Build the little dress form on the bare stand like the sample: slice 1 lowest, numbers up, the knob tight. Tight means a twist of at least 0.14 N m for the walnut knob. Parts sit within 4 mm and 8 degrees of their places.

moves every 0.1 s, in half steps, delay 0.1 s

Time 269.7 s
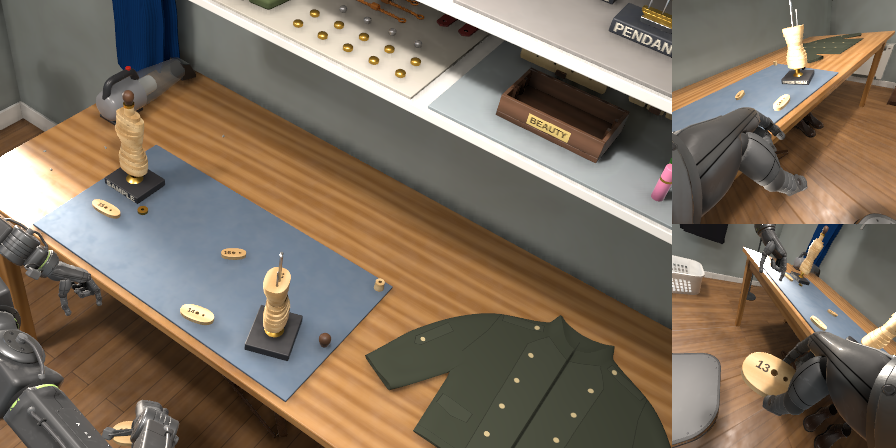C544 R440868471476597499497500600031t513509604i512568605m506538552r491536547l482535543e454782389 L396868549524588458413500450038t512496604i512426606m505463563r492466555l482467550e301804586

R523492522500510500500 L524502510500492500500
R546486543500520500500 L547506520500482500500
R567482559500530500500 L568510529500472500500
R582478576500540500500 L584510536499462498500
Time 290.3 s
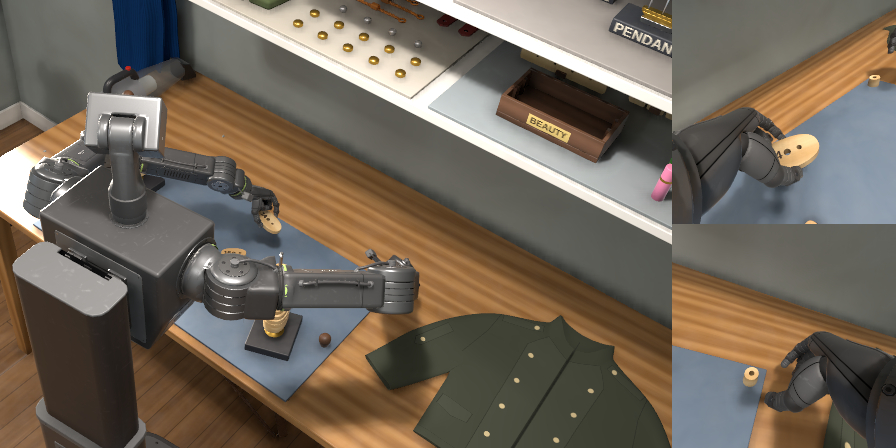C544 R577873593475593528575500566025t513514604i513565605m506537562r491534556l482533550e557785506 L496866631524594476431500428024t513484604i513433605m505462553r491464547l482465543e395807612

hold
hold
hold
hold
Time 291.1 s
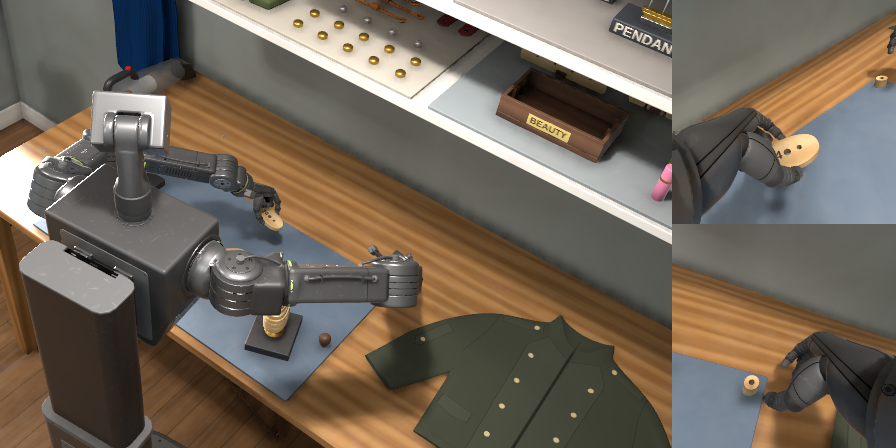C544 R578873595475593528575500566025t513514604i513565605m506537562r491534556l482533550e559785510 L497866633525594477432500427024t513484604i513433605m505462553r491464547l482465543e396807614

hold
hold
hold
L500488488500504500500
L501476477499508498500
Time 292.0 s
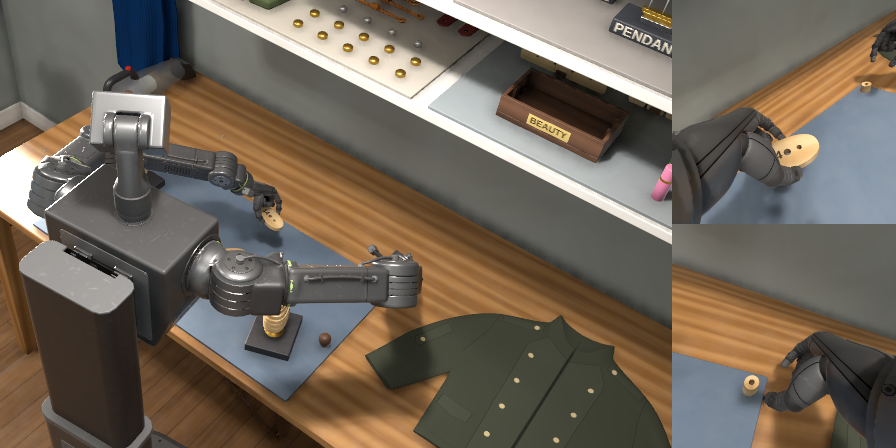C544 R578873595475593528575500566025t513514604i513565605m506537562r491534556l482533550e559785510 L497861628524594474427500432024t513484604i513433605m505462553r491464547l482465543e395805615

L513408411493550495500t502484497i501516498
L514406413491552496500t502482496i502518497
L513408415491554496500t501480495i502520496
L513410415491554496500t501478494i503522495e528462510
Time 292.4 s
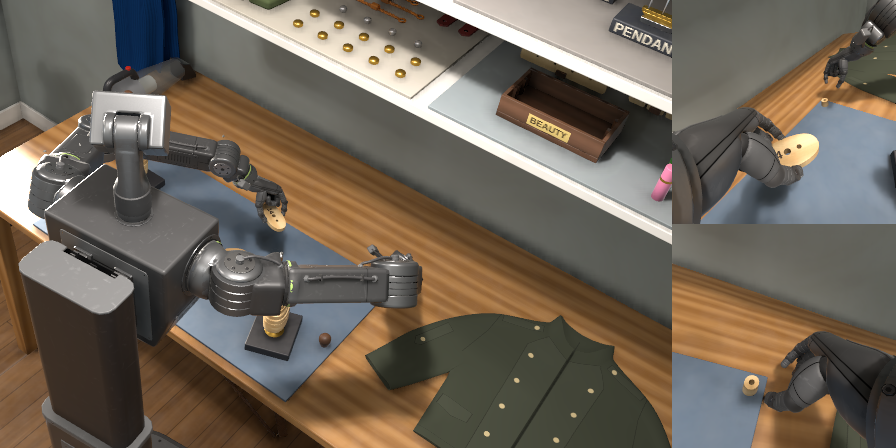C544 R578873595475593528575500566025t513514604i513565605m506537562r491534556l482533550e559785510 L499847614519592466413500452023t514484604i512433605m505462553r491464547l482465543e395799617

L513412415491554496500t501477494i503523495e532464508
L515412414489552497500
L515410414489552497500
L516410412490552499500
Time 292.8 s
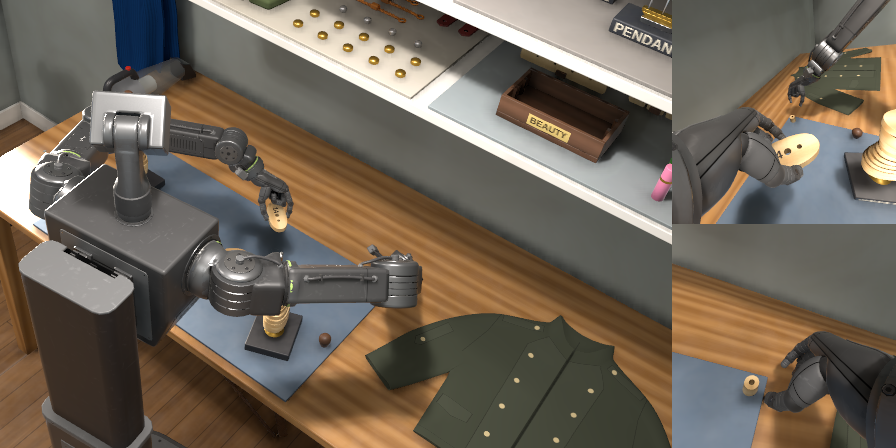C544 R578873595475593528575500566025t513514604i513565605m506537562r491534556l482533550e559785510 L501834602510590458403500477023t514484604i513433605m505462553r491464547l482465543e399793618

L516406409490552499500
L515406407491550500500
L513414411491544500500
L511426421493536499500t501478494i501522495
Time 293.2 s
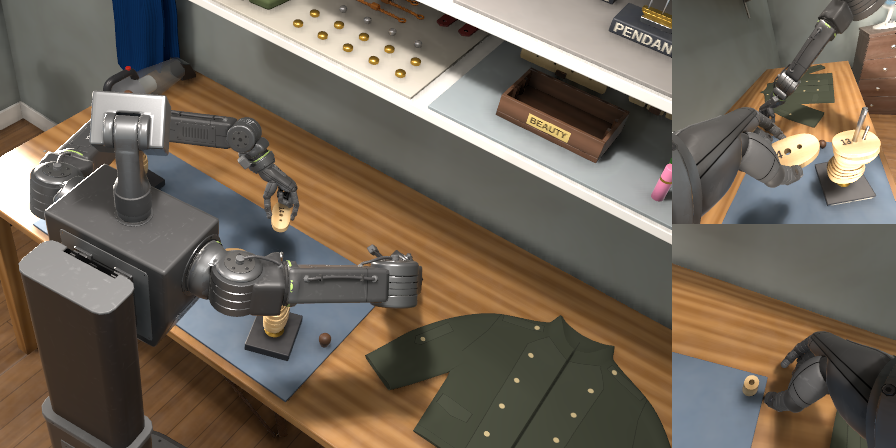C544 R578873595475593528575500566025t513514604i513565605m506537562r491534556l482533550e559785510 L504820588498588453400500504023t514484604i513433605m505462553r491464547l482465543e407789618

L508454439496524500500
L503478460496514500500t501481496i501518497
L501494477t501488498i502511499
L499500489t500491498i502509499
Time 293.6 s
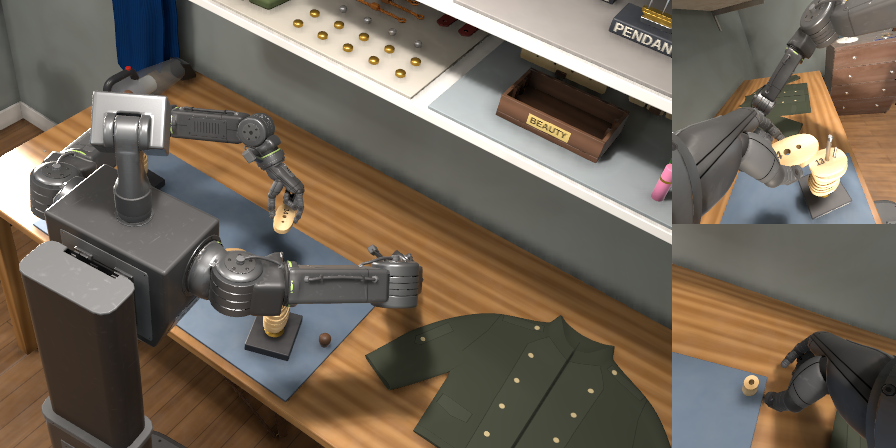C544 R578873595475593528575500566025t513514604i513565605m506537562r491534556l482533550e559785510 L505811577490587451402500520023t514484604i511433605m505462553r491464547l482465543e414787617

hold
Lt500490498i501510499
Lt500489498i501511499
hold
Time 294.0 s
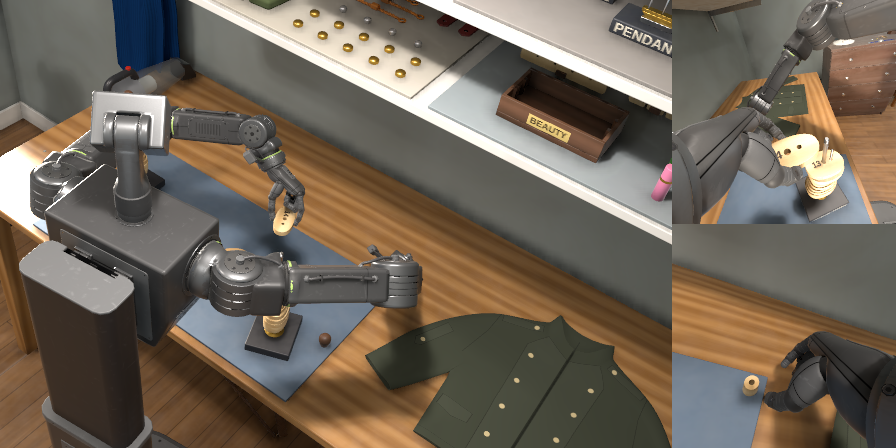C544 R578873595475593528575500566025t513514604i513565605m506537562r491534556l482533550e559785510 L505811576489586451402500521024t513485604i512433605m505462553r491464547l482465543e415787616

hold
hold
L496498500
hold
hold
L495498498
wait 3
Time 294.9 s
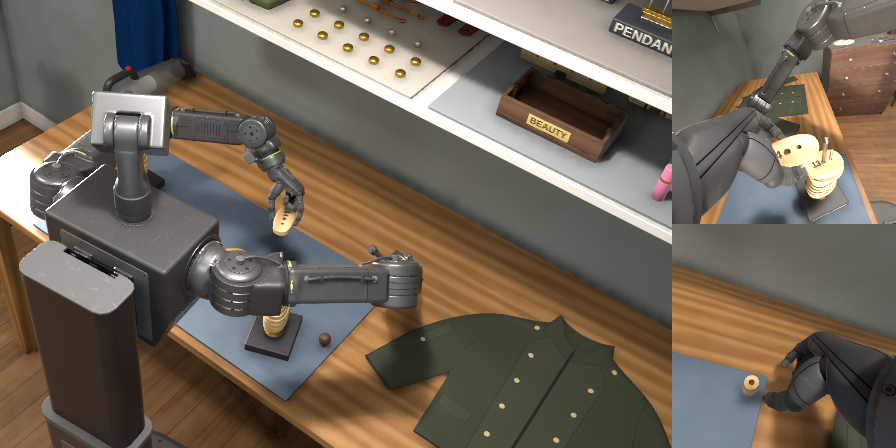C544 R578873595475593528575500566025t513514604i513565605m506537562r491534556l482533550e559785510 L505811576489586451402500521024t513484604i512433605m505462553r491464547l482465543e415787616

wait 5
L497500486
L497500470502500499500
L498500442e512488498
L497500420504500500500
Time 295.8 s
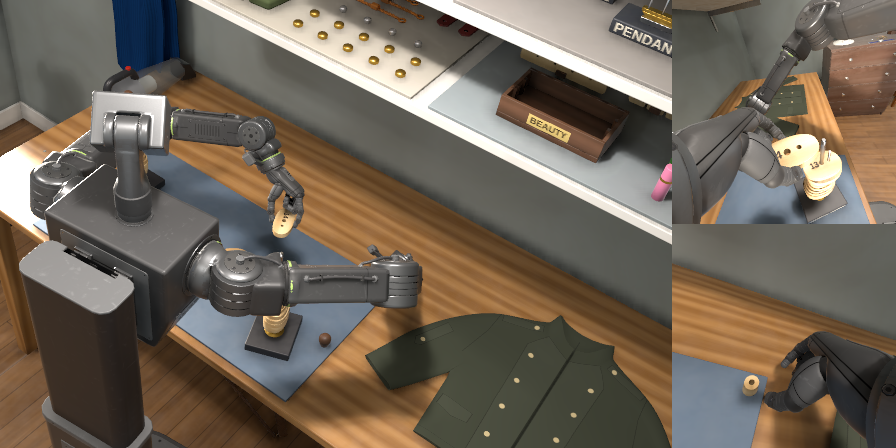C544 R578873595475593528575500566025t513514604i513565605m506537562r491534556l482533550e559785510 L505812574489586451402500521024t513484604i512433605m505462553r491464547l482465543e415787616

L497504408
L498510412
L497518436t501486498i501513499
L497522461t501487498i501512499
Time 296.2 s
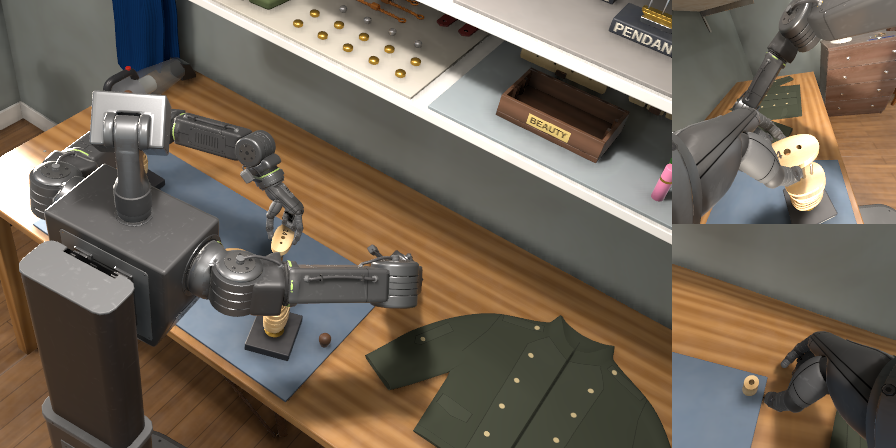C544 R578873595475593528575500566025t513514604i513565605m506537562r491534556l482533550e559785510 L505813561489587453402499521024t513484604i512433605m505462553r491464547l482465543e418785616

L495518482t501489498i501511499
L496510493
hold
L496500497502500499500
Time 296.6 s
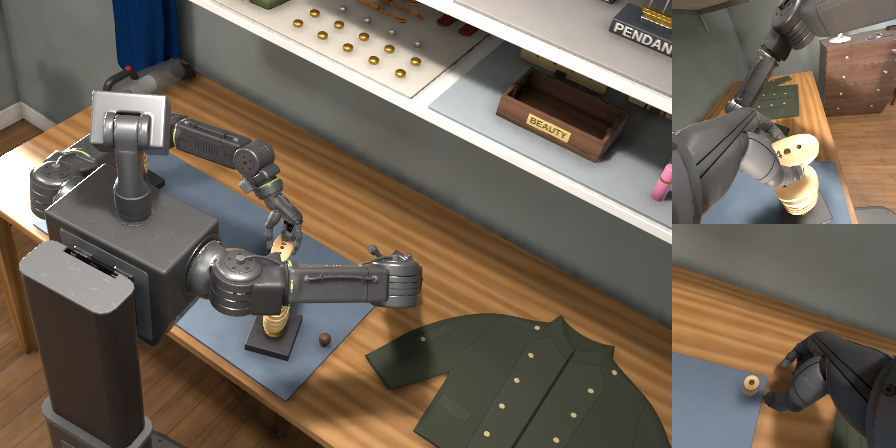C544 R578873595475593528575500566025t513514604i513565605m506537562r491534556l482533550e559785510 L505815558489587452402499521024t513484604i512432606m505462553r491464547l482465543e419786615

hold
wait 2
L497500499
L497502499
L497504499
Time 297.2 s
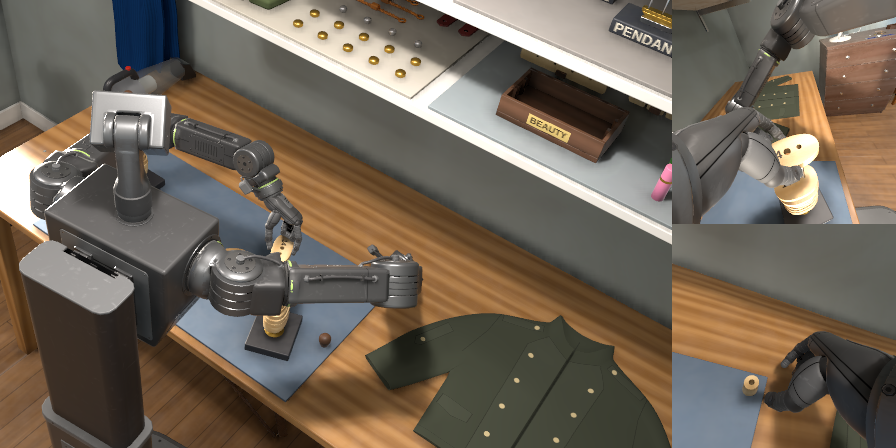C544 R578873595475593528575500566025t513514604i513565605m506537562r491534556l482533550e559785510 L505815557489588453402500521024t513484604i512432606m505462553r491464547l482465543e419786615

L497508499
L497510499
L497512499
L497514499
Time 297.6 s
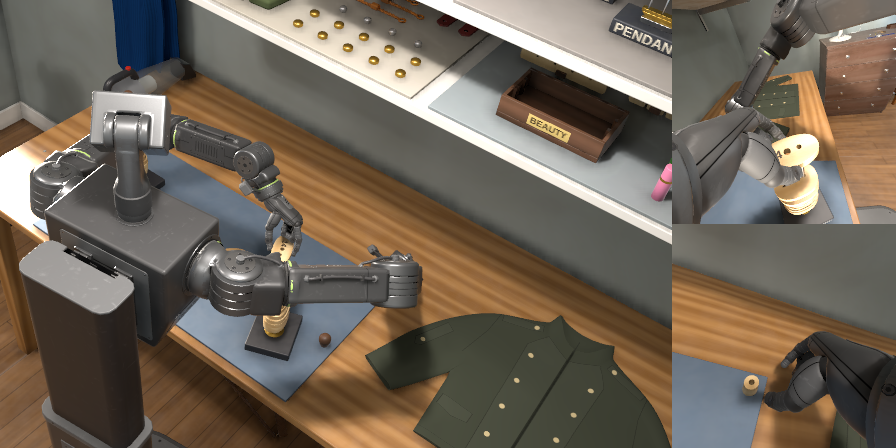C544 R578873595475593528575500566025t513514604i513565605m506537562r491534556l482533550e559785510 L505817557489588453402500521024t513484604i512432606m505462553r491464547l482465543e419787615

L497514499
L497514499
L497514499
L497512499
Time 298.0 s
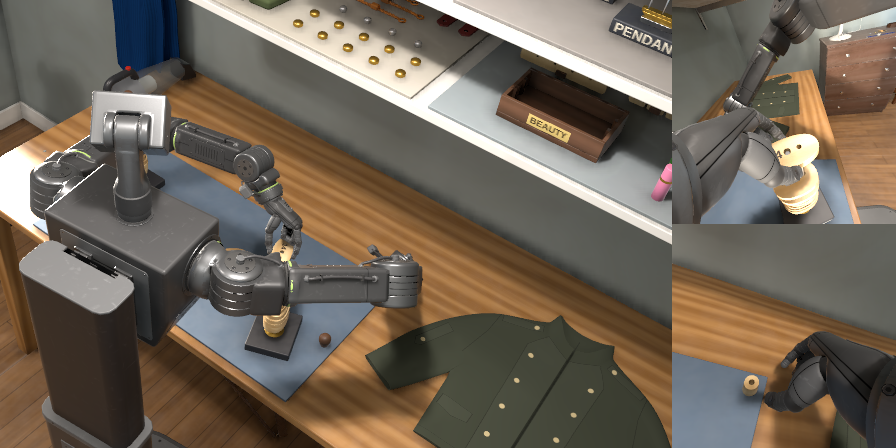C544 R578873595475593528575500566025t513514604i513565605m506537562r491534556l482533550e559785510 L505819558489588453402499521024t513484604i512432606m505462553r491464547l482465543e419788615

L497508499
hold
hold
hold
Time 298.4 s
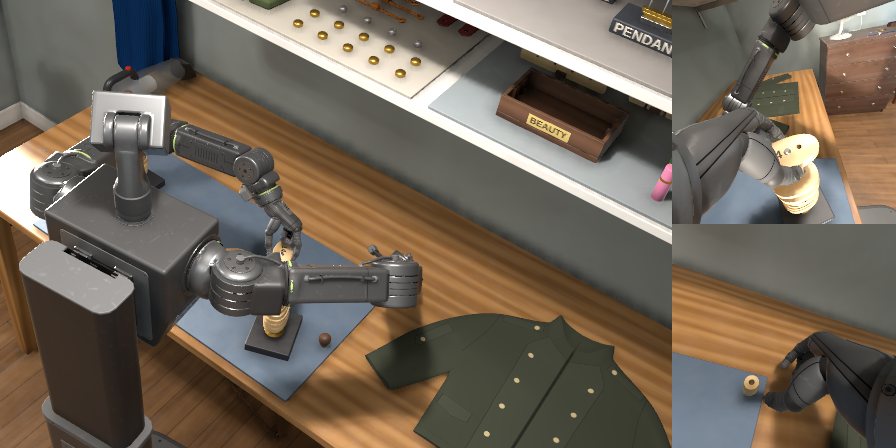C544 R578873595475593528575500566025t513514604i513565605m506537562r491534556l482533550e559785510 L505821558489588453402500521024t513484604i512432606m505462553r491464547l482465543e419789614

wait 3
L496510497497500499500
L495520498495500498500
L495530498
L496536500
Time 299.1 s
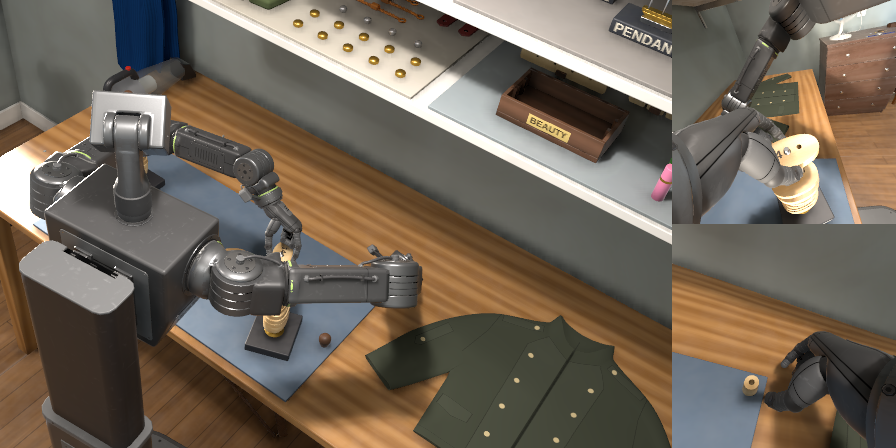C544 R578873595475593528575500566025t513514604i513565605m506537562r491534556l482533550e559785510 L505822557490587452402500521024t513484604i512432606m505462553r491464547l482465543e419790614

L497538499
L497540499
L497540499
L497540499
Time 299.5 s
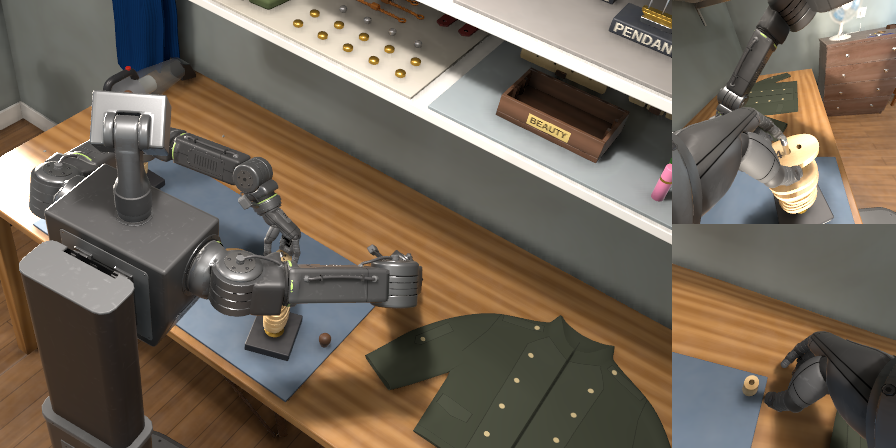C544 R578873595475593528575500566025t513514604i513565605m506537562r491534556l482533550e559785510 L505828557490586451402500521024t513484604i512432606m505462553r491464547l482465543e418795614

L497538499
L497532499e501510497
L497524499e501508497
L497516499t501492499i501509499
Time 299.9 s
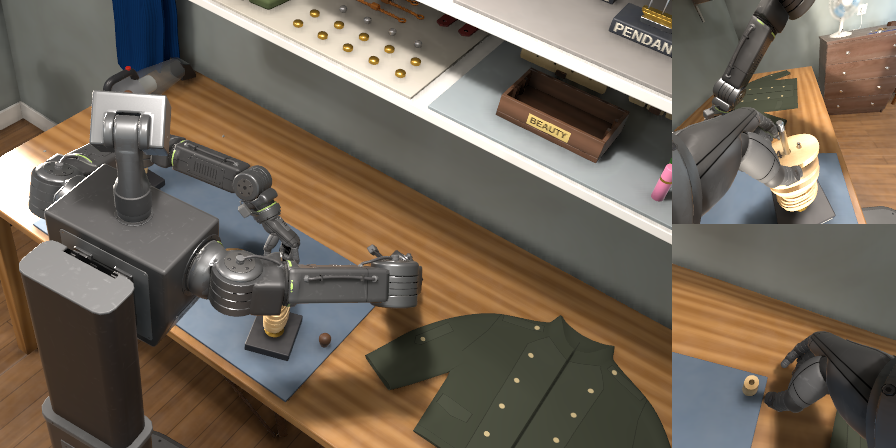C544 R578873595475593528575500566025t513514604i513565605m506537562r491534556l482533550e559785510 L505834557490586451402500521024t513484604i512432606m505462553r491464547l482465543e418798613

Lt500497500i500503500
L497506499t500501500i500499500
Lt500501500i500498500
Lt500502500i500498500
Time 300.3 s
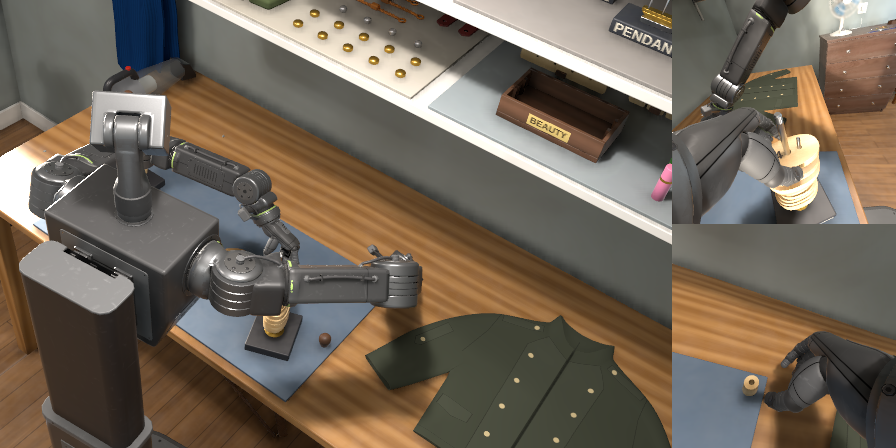C544 R578873595475593528575500566025t513514604i513565605m506537562r491534556l482533550e559785510 L505836558490586451402501521025t513485605i512432606m505462553r491464547l482465543e417798613

Lt500502500i500498500
Lt500506500i500496500m500500501r500501501l500501501
Lt500506500i500498500m500501505
Lm500502506r500501505l500502504
Li500501500m500501506r500501504
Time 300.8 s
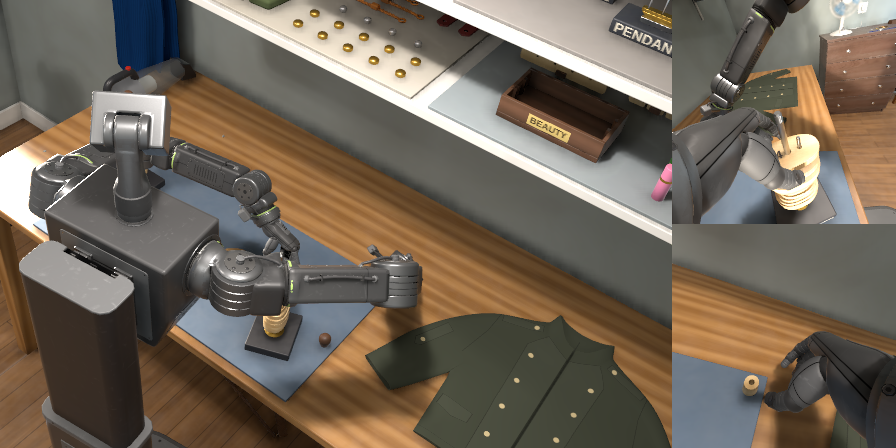C544 R578873595475593528575500566025t513514604i513565605m506537562r491534556l482533550e559785510 L505836558490586451402501521033t513491605i512427606m505463554r491465548l481466543e417799613

Lm500500505
Lr500500502l501501502
Ll501501502
Lr500500502l501500501
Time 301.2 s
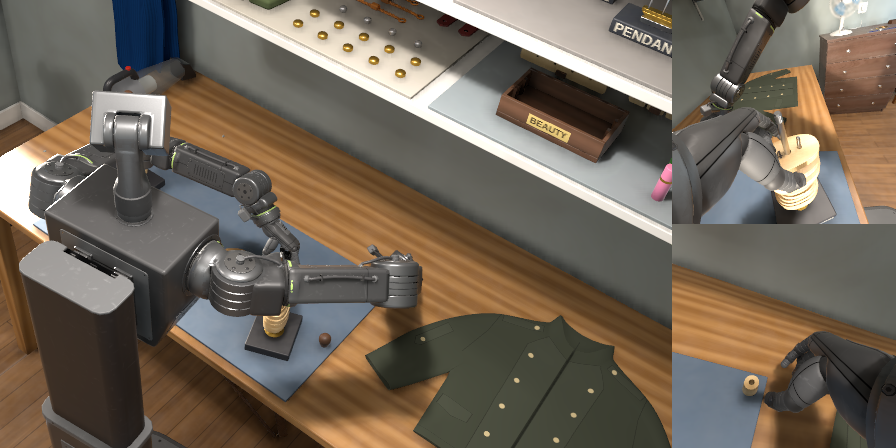C544 R578873595475593528575500566025t513514604i513565605m506537562r491534556l482533550e559785510 L505836558490586451402501521034t513493605i512428606m505464562r491466552l482468548e417799613

Lm500500501l500500501
Lr500500502
Ll500500501
L496498502
L499490514l501499501
L501482531
L501476561500498500500
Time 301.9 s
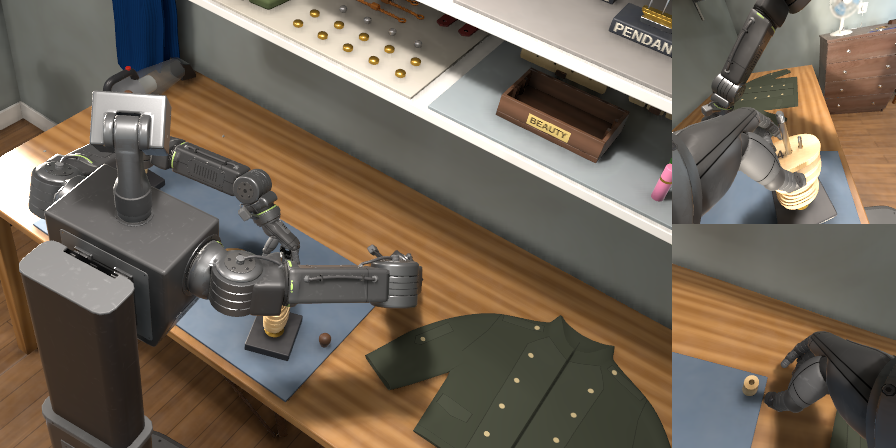C544 R578873595475593528575500566025t513514604i513565605m506537562r491534556l482533550e559785510 L505836559490586451402501521034t513493605i512428606m505464563r491466555l482467550e417798613

L495482587500494500500
L483504610500488500500
L468530620500482500500t499499500i500501500
L455554625500478500500t500495500i501504500m500500499
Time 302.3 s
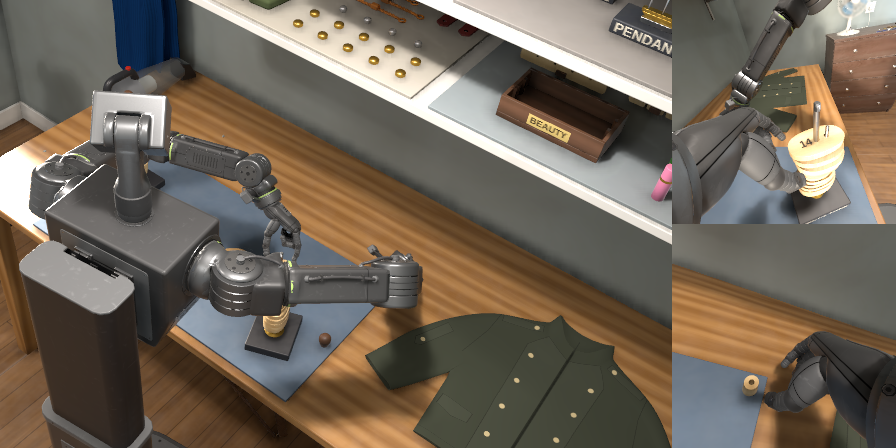C544 R578873595475593528575500566025t513514604i513565605m506537562r491534556l482533550e559785510 L505834572492586450402501517034t513493605i512428606m505464563r491466555l482467550e414798614

L446568623500474500500t500499500i500501500m500499500e426524506
L437576619500472500500t500494500i500505500m500500499
L429578612500470500500t500502500i500499500m500500501
L415574608501470502500
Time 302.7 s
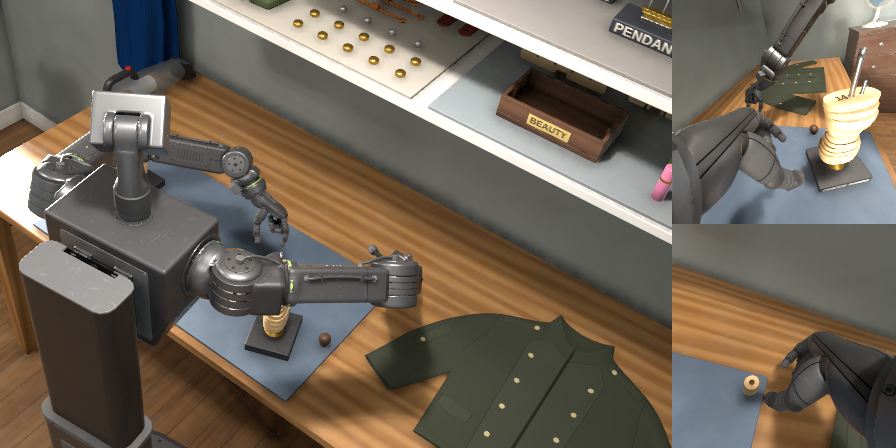C544 R578873595475593528575500566025t513514604i513565605m506537562r491534556l482533550e559785510 L498844591498586449400501504028t513489605i513432606m505463562r491466555l482467550e402801615

L403568601503468501500
L389560593503468501500
L381552586502466499500e388502486
L374544578500466500500
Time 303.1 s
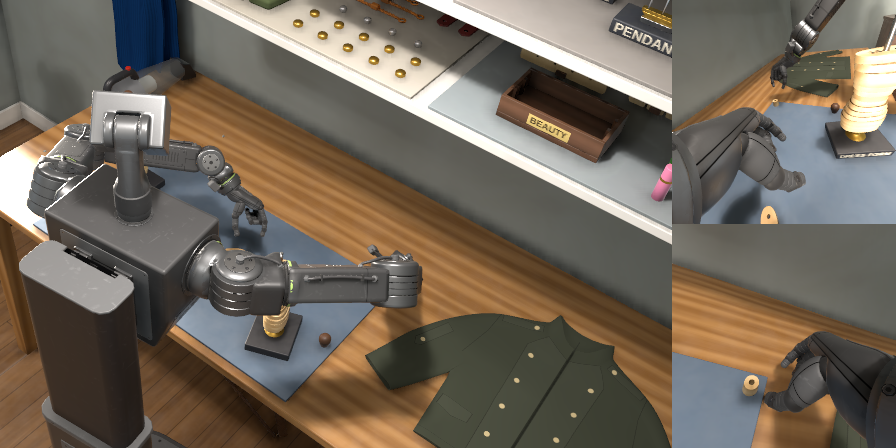C544 R578873595475593528575500566025t513514604i513565605m506537562r491534556l482533550e559785510 L484855607507586450401500487032t513492605i513430606m505463563r491466555l482467550e387805614

L367540573500464500500m500500499
L364536568501464502500
L359532563501464502500
L357528560501464502500
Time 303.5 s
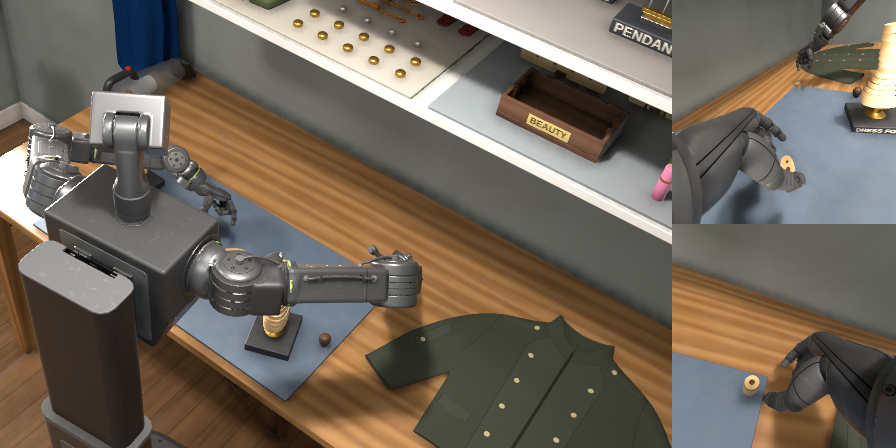C544 R578873595475593528575500566025t513514604i513565605m506537562r491534556l482533550e559785510 L464861619517586452405501468032t513492605i513430606m505463562r491466555l482467550e369804611

L356526558500464500500
L354524555500464500500
L354522550500464500500e415466453
L353520548500464500500
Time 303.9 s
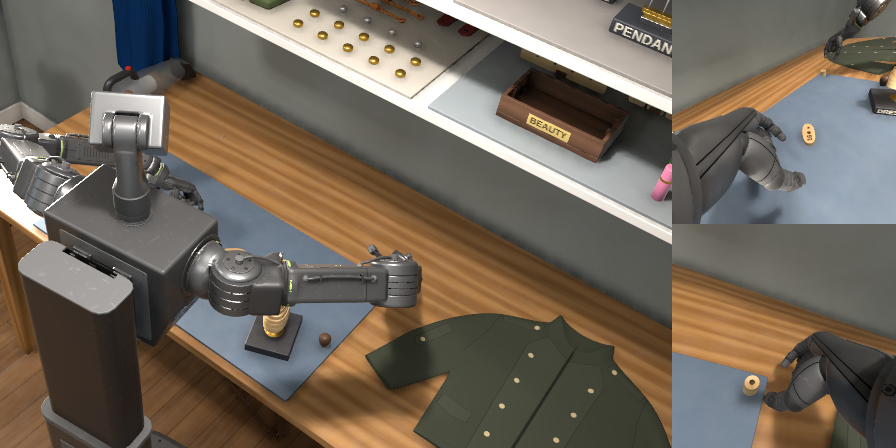C544 R578873595475593528575500566025t513514604i513565605m506537562r491534556l482533550e559785510 L442866628526586457413501450032t513492605i513430606m505463562r491466555l482467550e352801604

L352516547501466502500
L352516547501466502500
L350516546499466503500
L351516548500468500500
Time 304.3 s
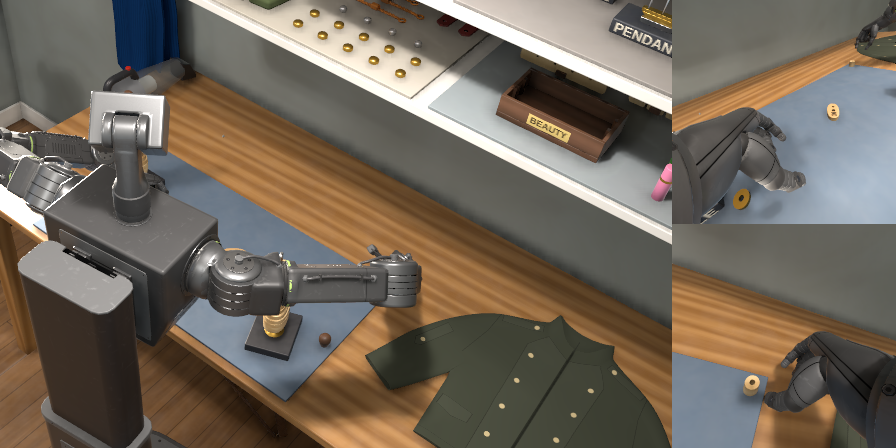C544 R578873595475593528575500566025t513514604i513565605m506537562r491534556l482533550e559785510 L420868636533586462424501435032t513492605i513430606m505463562r491466555l482467550e340796596

L352518547500468500500
L352518547500470500500
L354518546501470502500
L355520547501472502500
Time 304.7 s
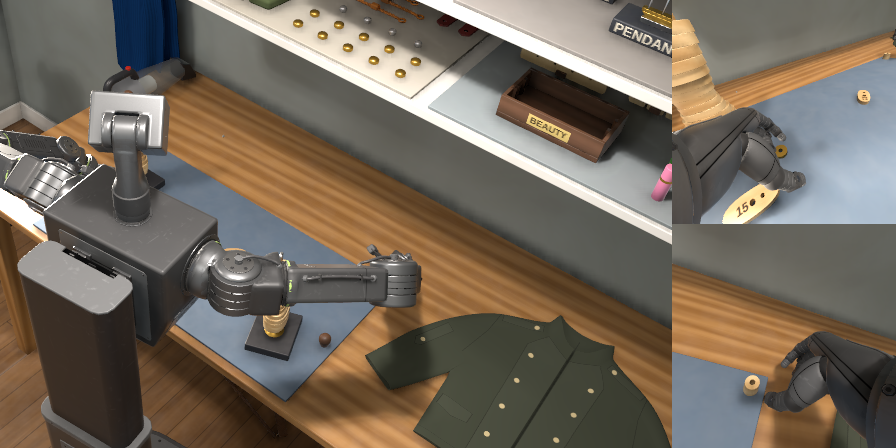C544 R578873595475593528575500566025t513514604i513565605m506537562r491534556l482533550e559785510 L397871644539586468436500423032t513492605i513430606m505463562r491466555l482467550e333792590

L361520546501474502500
L377524542500478500500
L398526538500484500500e509536495
L432530530500488500500e514548497
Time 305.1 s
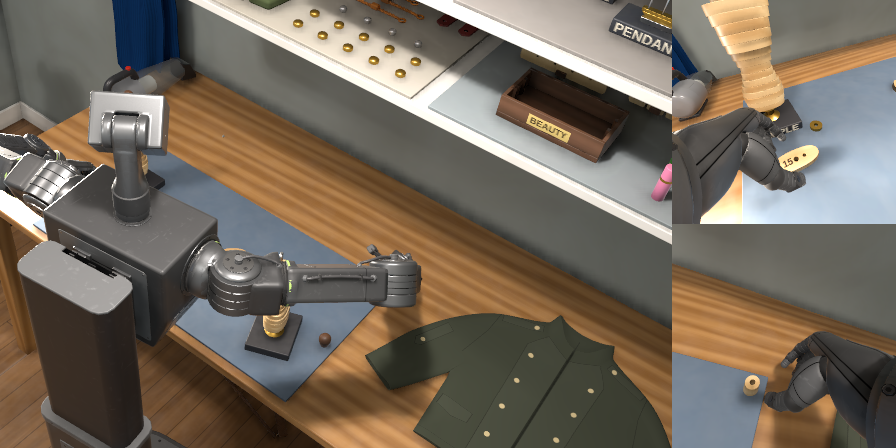C544 R578873595475593528575500566025t513514604i513565605m506537562r491534556l482533550e559785510 L377875652543586473447500415032t513492605i513430606m505463562r491466555l482467550e332792588

L464532522e518552499
L486524512501496502500
hold
hold
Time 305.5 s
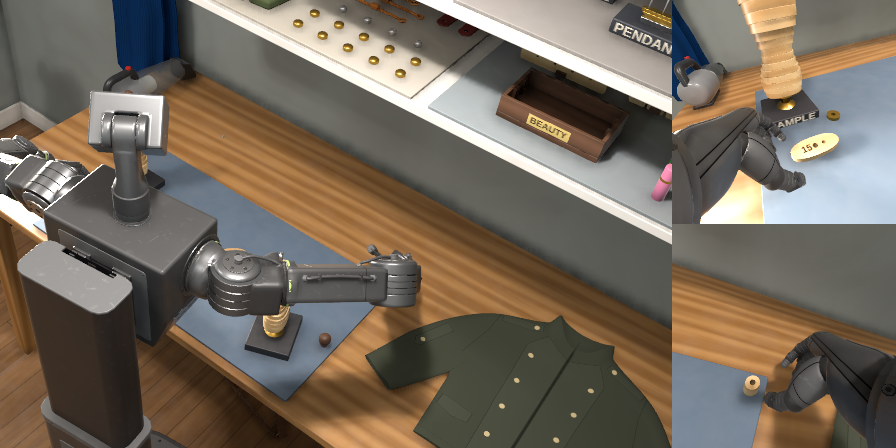C544 R578873595475593528575500566025t513514604i513565605m506537562r491534556l482533550e559785510 L370879656544586475450500413032t513492605i513430606m505463562r491466555l482467550e334799588

L501502497
hold
hold
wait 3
L501498497
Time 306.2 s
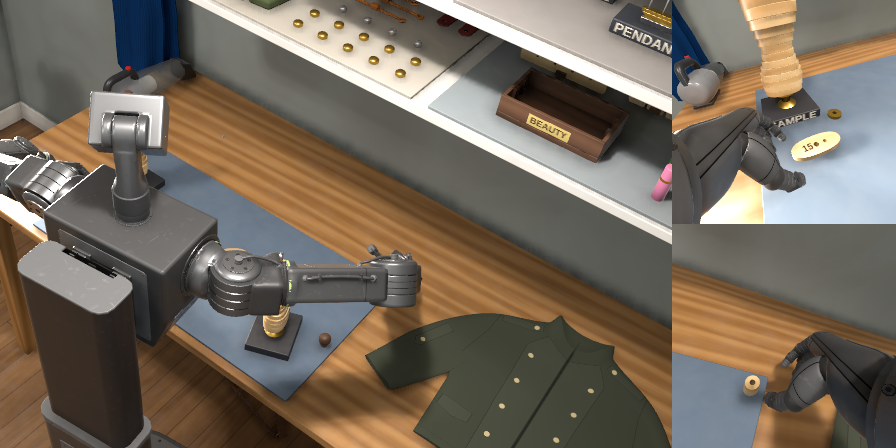C544 R578873595475593528575500566025t513514604i513565605m506537562r491534556l482533550e559785510 L370880656543587475450500413032t513492605i513430606m505463562r491466555l482467550e334800588

L503496496
hold
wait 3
L511502496
L522506495
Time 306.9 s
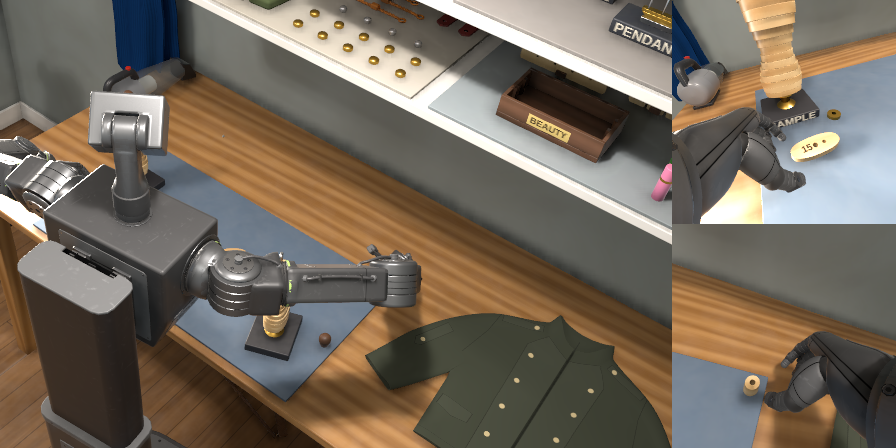C544 R578873595475593528575500566025t513514604i513565605m506537562r491534556l482533550e559785510 L371880656543587475450500413032t513492605i513430606m505463562r491466555l482467550e334799588

L544514492e507522496
L559520491500502500500e511534492
L567528489e516540496
L563534490e521538500
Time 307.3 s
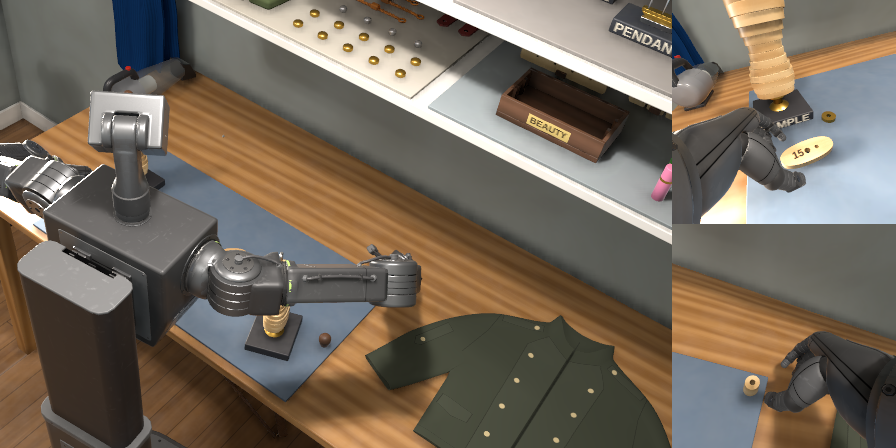C544 R578873595475593528575500566025t513514604i513565605m506537562r491534556l482533550e559785510 L377882655543587475450500414032t513492605i513430606m505463562r491466555l482467550e335802587

L548538492
L533540493
L516534496
L507526496
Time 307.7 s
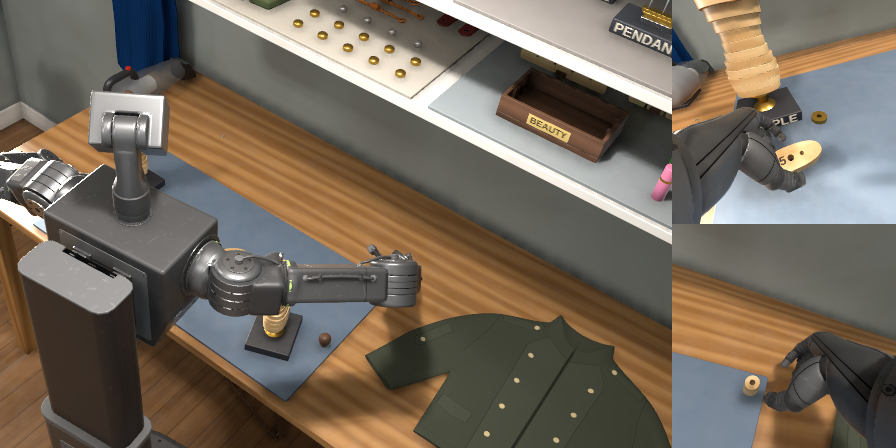C544 R578873595475593528575500566025t513514604i513565605m506537562r491534556l482533550e559785510 L385888654543587474449500414032t513492605i513430606m505463562r491466555l482467550e338807587

L503516496
hold
hold
Lt500497500i500502500
Lt500492500i500508500
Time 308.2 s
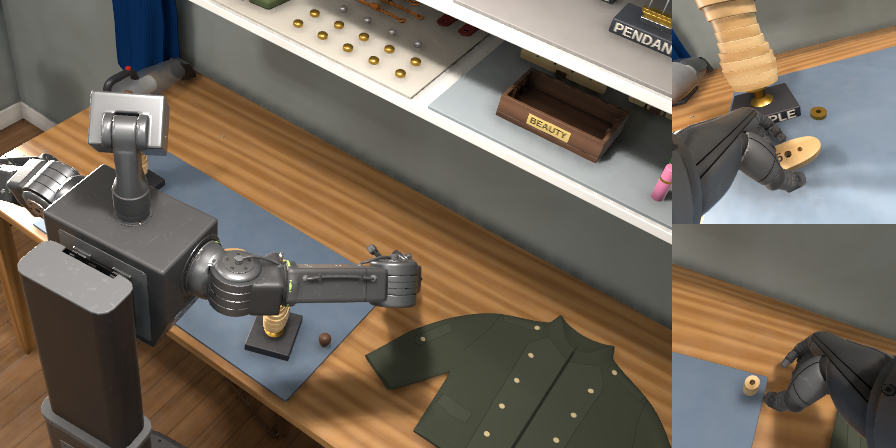C544 R578873595475593528575500566025t513514604i513565605m506537562r491534556l482533550e559785510 L385891654543587475450500414032t513492605i513430606m505463562r491466555l482467550e340810588

Lt500488500i500511500
Lt500498500i500503500
Lt500490498i501510498m500500499r500500499l500500499
Lt500482496i501519496m500500497r500500497l500500498
